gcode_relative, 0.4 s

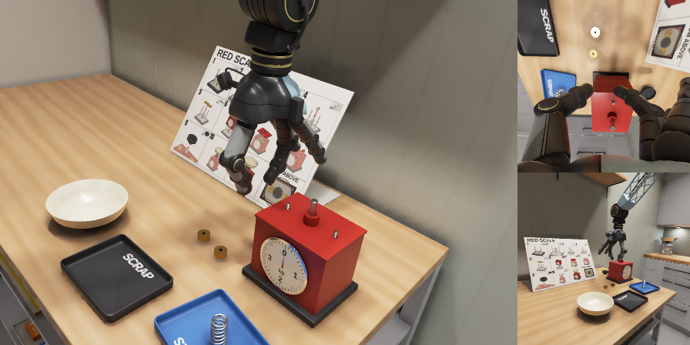R 640 -371 177, -1 0 -100, 90 -43 -1, 34, tips 0 -30 176, 30 124 157, 0 28 178, -30 124 157. Camera 72 -541 514, 84 25 -49, 34 -94 9

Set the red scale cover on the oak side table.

G91 G1 X-12.7 Y-75.5 Z25.1 A0.5 B0.0 C0.8 S34.4
M100 (index) 0.0 0.9 -0.6
